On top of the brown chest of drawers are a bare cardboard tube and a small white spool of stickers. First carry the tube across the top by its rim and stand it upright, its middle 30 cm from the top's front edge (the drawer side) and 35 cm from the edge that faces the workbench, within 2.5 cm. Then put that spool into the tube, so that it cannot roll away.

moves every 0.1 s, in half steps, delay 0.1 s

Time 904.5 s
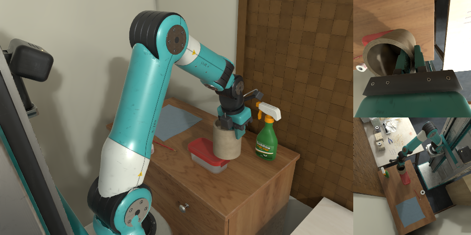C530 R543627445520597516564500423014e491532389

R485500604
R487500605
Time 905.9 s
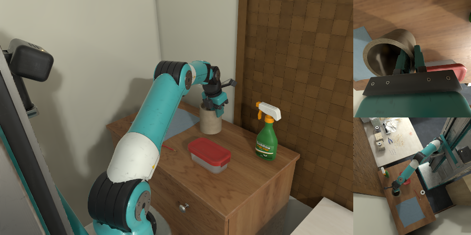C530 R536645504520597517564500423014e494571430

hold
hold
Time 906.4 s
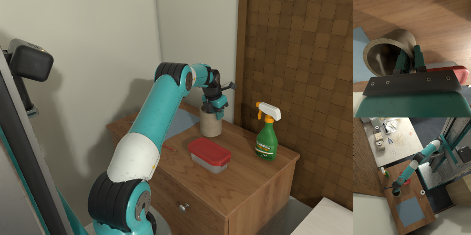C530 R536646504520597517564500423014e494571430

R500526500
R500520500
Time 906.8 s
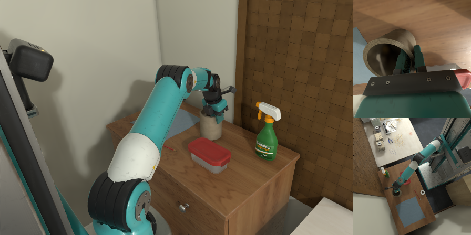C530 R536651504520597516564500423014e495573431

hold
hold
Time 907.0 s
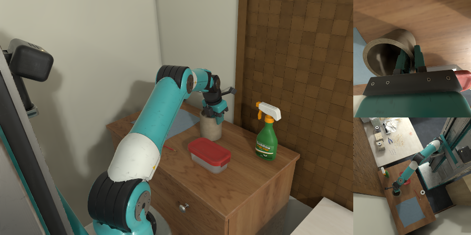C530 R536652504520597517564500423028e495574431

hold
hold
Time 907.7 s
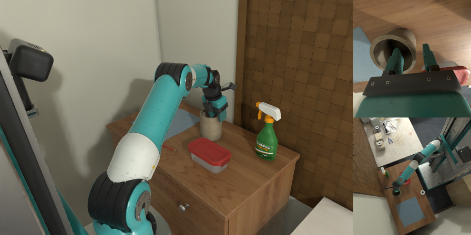C530 R535643504520596517565500424048e493568429

R436458483510488495500
R409488475513482492505
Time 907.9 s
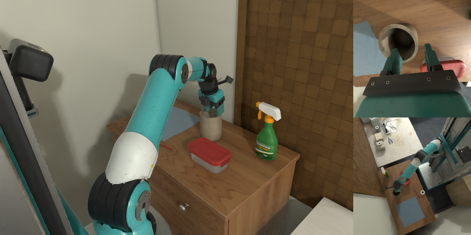C530 R528637502521595522568502427052e489560425

R397504473514478490500
R394504471514478490506
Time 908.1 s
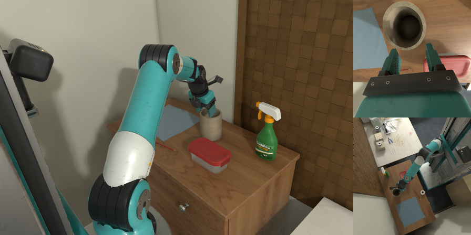C530 R517638499523593529574502433057e483552421

R397506473513480492500
R394504471515480492505
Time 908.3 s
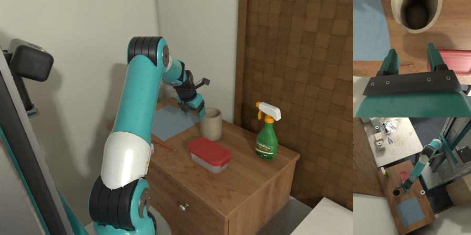C530 R506638496524590535579503439063e477547418

R395506472516478490500
R395504472514478490505
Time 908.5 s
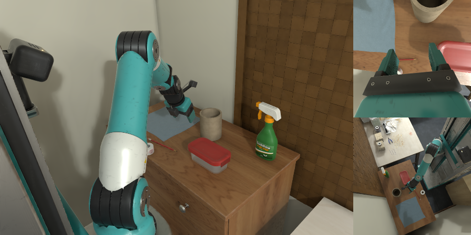C530 R494639493524587543584503446068e471543415

R395506472513480492500
R395506472513480492505
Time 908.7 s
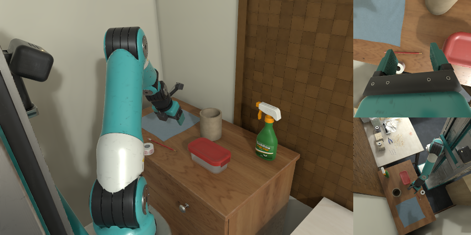C530 R482639490523584549588503453073e465541413

R399512473514478490500
R401522474516478490500
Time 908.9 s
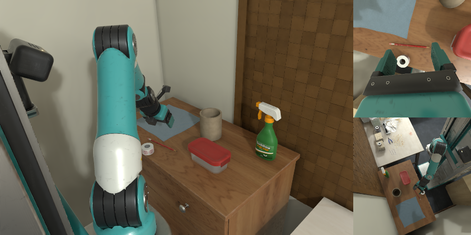C530 R471640488522580555592502461078e459540411

R421542478513484494500
R442558483508490496500
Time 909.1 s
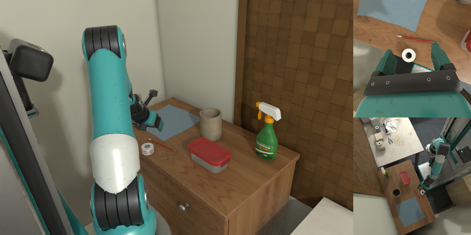C530 R462644485521577561594501467078e453541412

R469560492503494497500
R488546498501498498503
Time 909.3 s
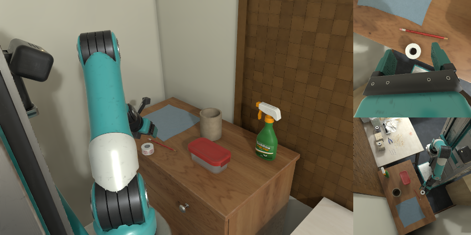C530 R458651484520575563595500469078e450545416

R498528499
hold
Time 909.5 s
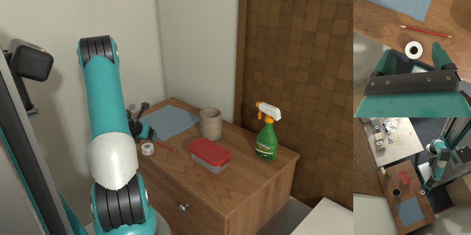C530 R458654484521575562595500469081e449548418

hold
hold
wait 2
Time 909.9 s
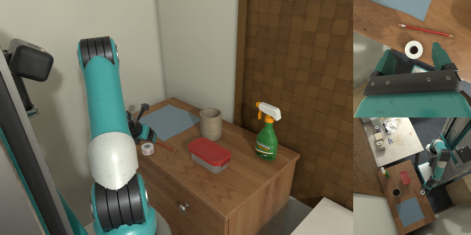C530 R458654484521575562595500469081e449548418

R503514511500500500497
R506530521500500500495
R508540521
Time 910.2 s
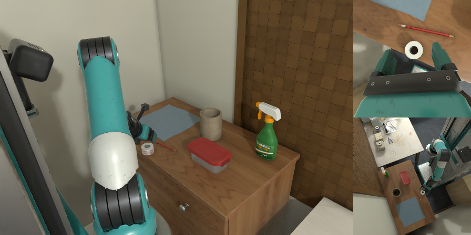C530 R458657486521575562595500469076e449551421

R505538516
R503534511
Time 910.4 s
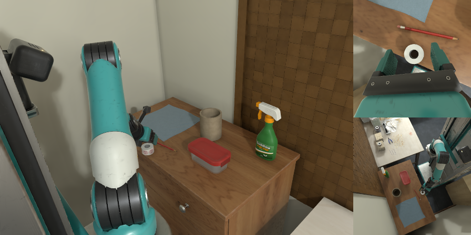C530 R459661488521576562595500469076e449554424

R501526504
R502514501
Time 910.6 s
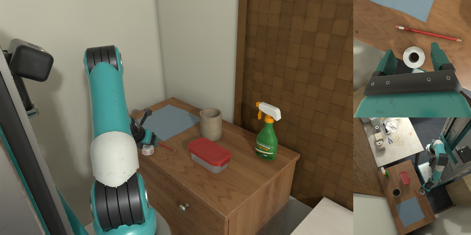C530 R459665489521576562595500469076e449557426

hold
R500500500
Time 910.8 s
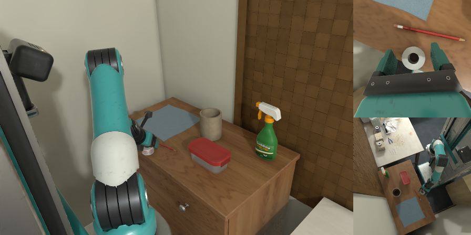C530 R459666489521575562595500469076e449557426

R498500499500500500460
R500500500500500500460
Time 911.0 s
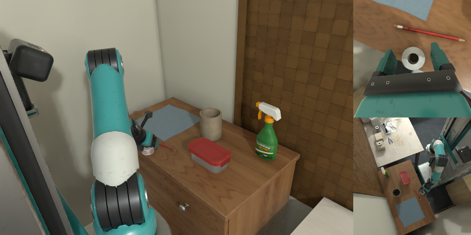C530 R459666489521575562595500469076e449557426

R500500500500500500460
R500500500500500500460
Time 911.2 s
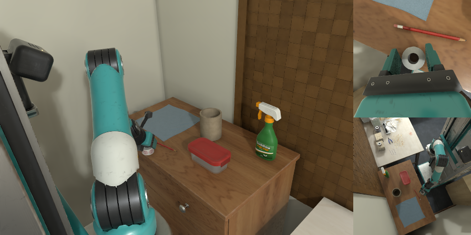C530 R459666489521575562595500469051e449557427

R500500500500500500490
R500500500500500500490
R500500500500500500490
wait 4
R500476500
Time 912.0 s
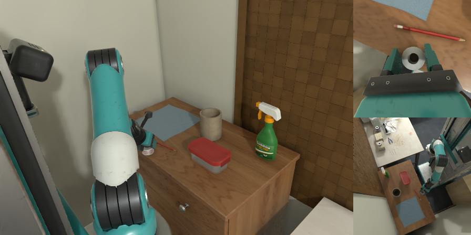C530 R459666489521575562595500469051e449557427

R500450500
R501424498
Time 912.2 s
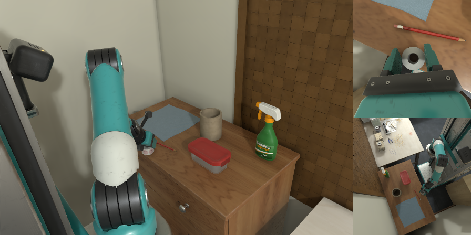C530 R459662489520575562595500469051e449553424

R504408501500502500500
R513398504
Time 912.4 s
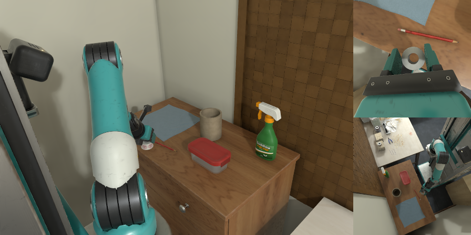C530 R460653489521575562595500469051e451547418

R528402511500504500500
R552418521
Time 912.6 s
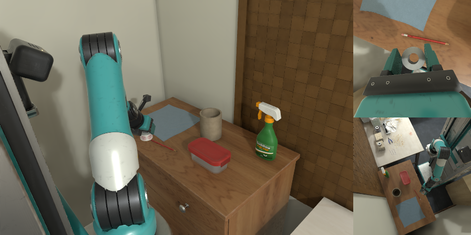C530 R461642489521575562595500468051e454541412

R577438529500504500500
R594466535
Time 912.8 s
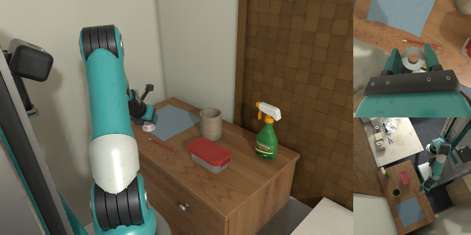C530 R468634492522575562594500466051e459538409

R596484536500502500500
R599496537500504500500
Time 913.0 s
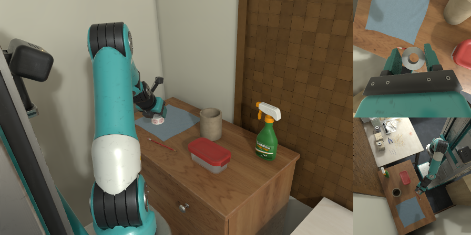C530 R479631496523576561594500466051e464539410

R601498537
R601500537500502500500
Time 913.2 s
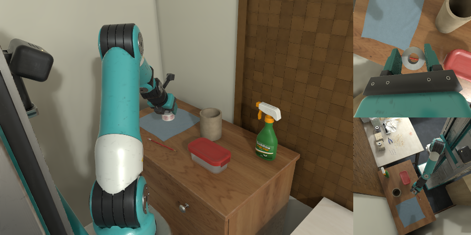C530 R490631500523576561593500464051e470541413

R604500536502502501500
R602500536502504501500
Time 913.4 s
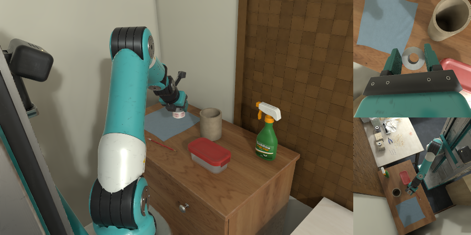C530 R501631504524576561593500464051e476544415

R601500537
R598502536500502500500
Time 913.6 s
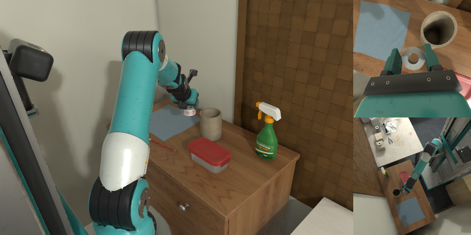C530 R512631508524576561593500462051e482548418

R587504531501502498500
R564514523501502498500
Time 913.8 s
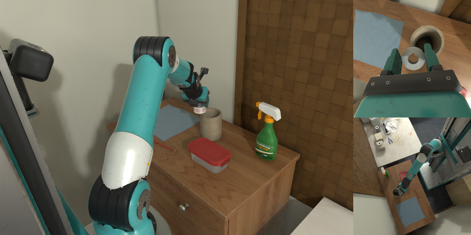C530 R522631511525576560592500462051e488553420

R535522514
R515516507
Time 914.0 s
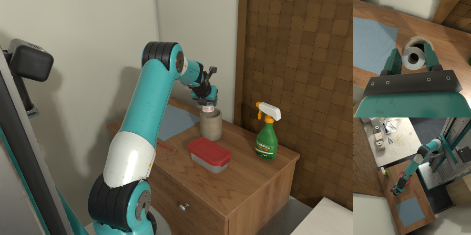C530 R529633513525576560592500461051e490556422

hold
hold
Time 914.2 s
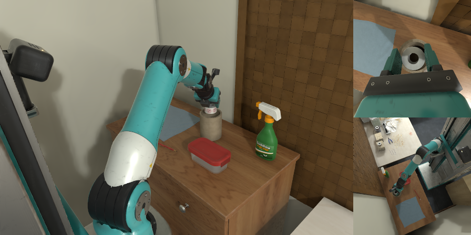C530 R530634514525575560592500461051e491557422

hold
R500500500
R500508500
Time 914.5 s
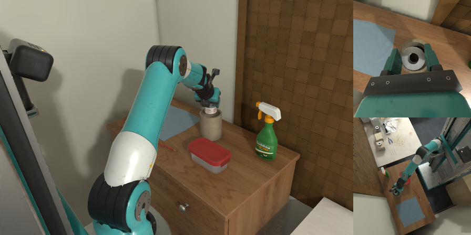C530 R530634514526575560592500461051e491557422

R500524500
R500536500
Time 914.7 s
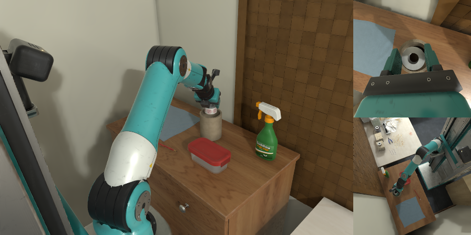C530 R530637514526576560592500461051e491558423

R500534500
R500530500
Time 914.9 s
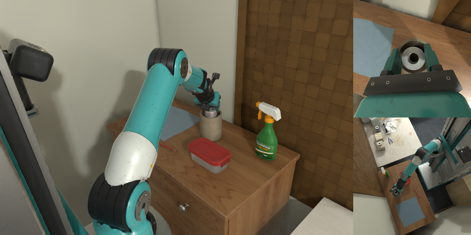C530 R530641514526575560592500461051e492560424

R500526500
R500516500
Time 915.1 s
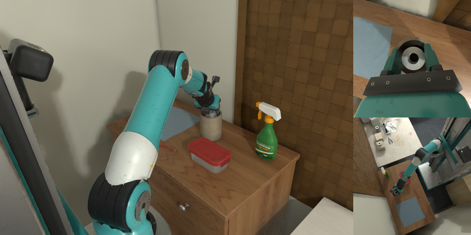C530 R530644514526575560592500461051e492561425

hold
R499502497500500500510
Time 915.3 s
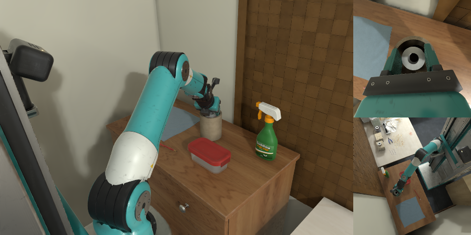C530 R530644514526575560592500461051e492562425

R501500498500500500504
R500500500
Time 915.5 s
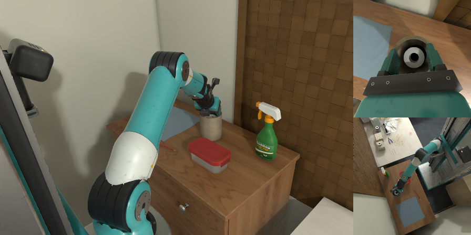C530 R530644514526575561592500461055e492562425

hold
hold
hold
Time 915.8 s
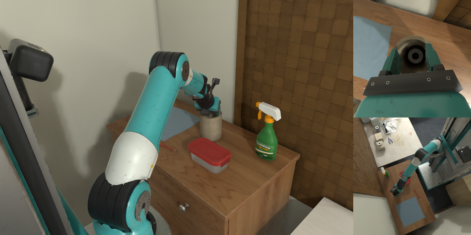C530 R530645514526575560592500461055e492562425

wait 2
R500482500500500500497
R500460500
